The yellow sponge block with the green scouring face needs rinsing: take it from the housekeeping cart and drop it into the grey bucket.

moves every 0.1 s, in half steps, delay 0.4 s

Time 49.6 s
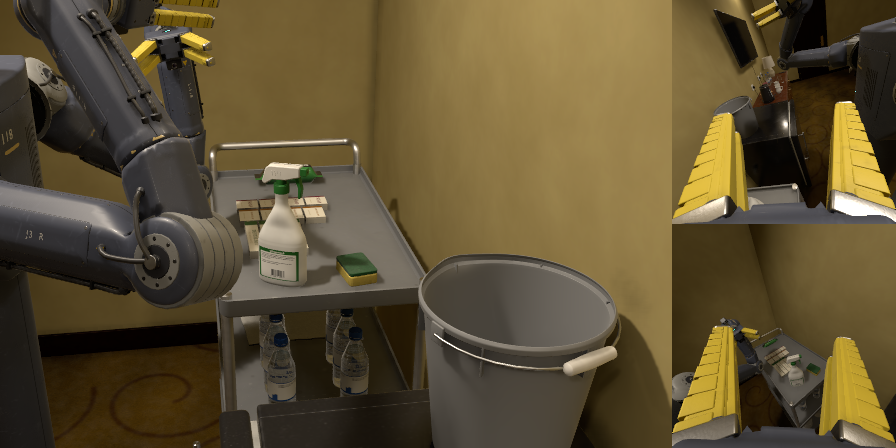C524 R444540546540507591586530460110e462598447 L425585630521507403403516480110e418667681

hold
L508504506502500501500
L520512517504498502500
L536520527505498503500
L547528535507498504500
L560536542509496505500
L568542548510494507500e452500532
L576548550512494508500e455494535
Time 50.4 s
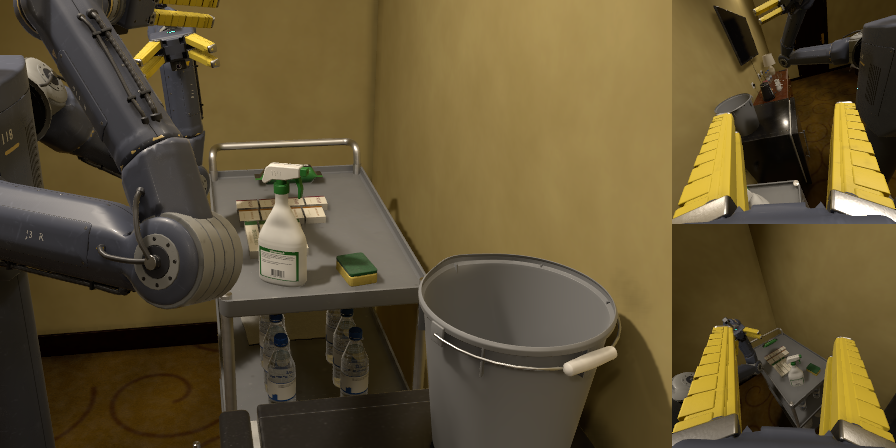C524 R444540546540507591586530460110e462598447 L428587632522509403403516480110e416668683

L580552550512494506500e459488537
L582556546512494506500e463482537
L583558545512494506500e471480535
L583562540512494506500e480476530
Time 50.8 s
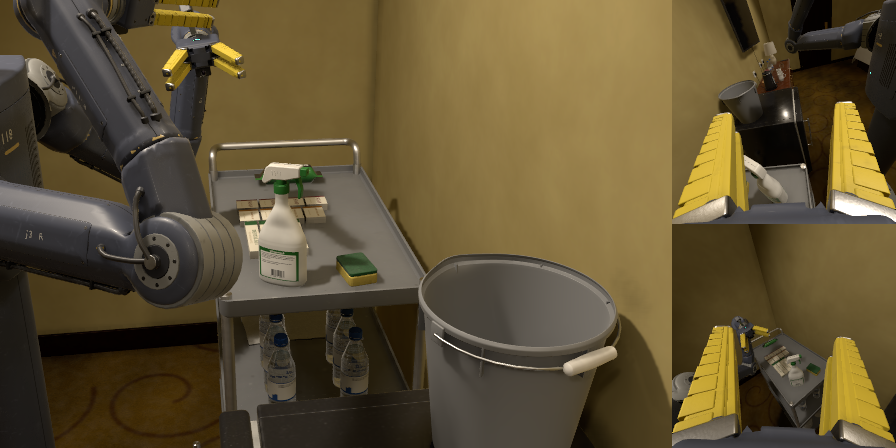C524 R444540545540507591586530460110e462598447 L441595641523515404403513479110e407669688

L582564537514492507500e489476526
L582566533514492507500e497476519
L582568528512494506500e503478515
L582570524512494506500e511480510
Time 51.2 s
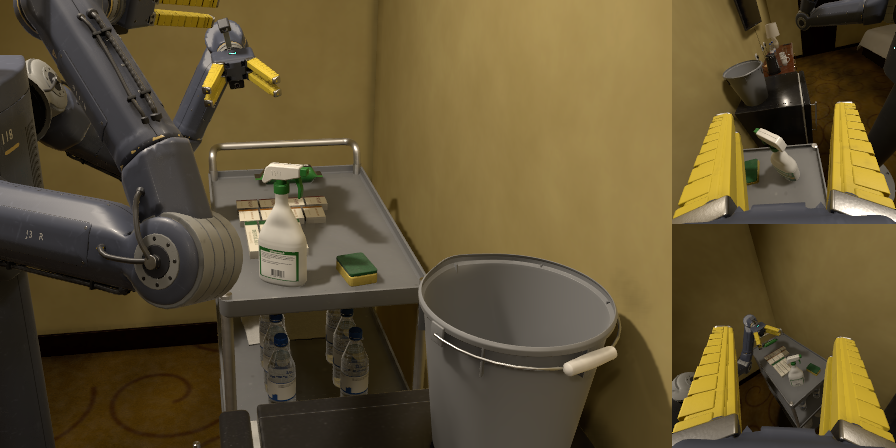C524 R444540545540507591586530460110e462598447 L459607651524524406403510477110e399666696

L579572520515492505500e517482506
L578576515517492506500e522484500
L575578511516492508500e525488495
L573580506514492507500e528492490
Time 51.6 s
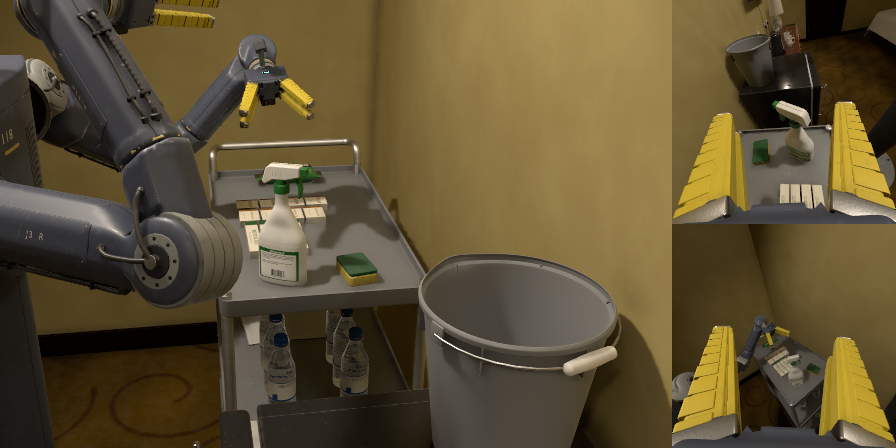C524 R444540546540507591586530460110e462598447 L476621658526534409403507475110e398661700

L572584501514492507500e531498484
L565588495514494507500e531504480
L560590488517494506500e531508475
L553590480517492506500
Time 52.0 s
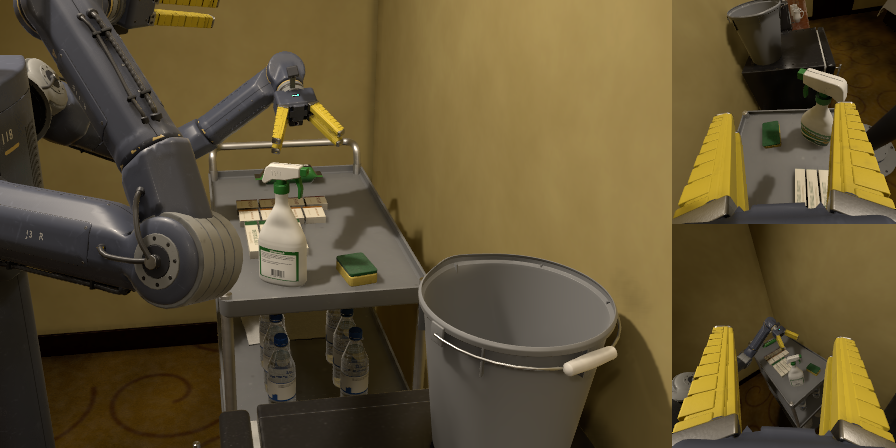C524 R444540546540507591586530460110e462598447 L492638661527544415404504472110e403657700

L547588474514492507500
L537584472512494506500
L527570473511496505500
L517556475509496505500e508522475
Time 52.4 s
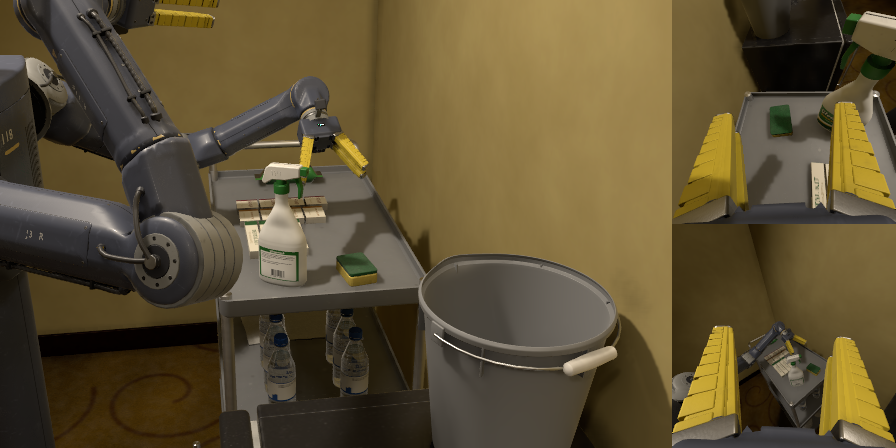C524 R444540546540507591586530460110e462598447 L505657659527554421405502469110e409658696

L510542480508496502500e505520478
L505528485506498501500
hold
hold
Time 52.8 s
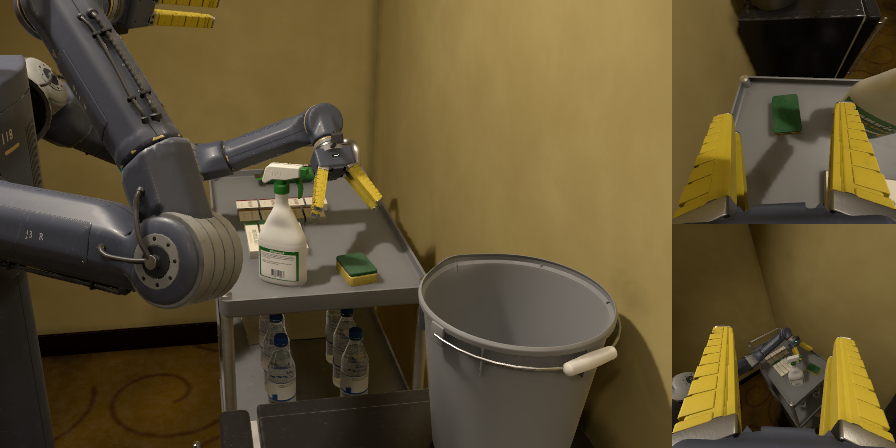C524 R444540546540507591586530460110e462598447 L512673654527562426406500466110e413661691

hold
L502512492
L505524482
L506538474
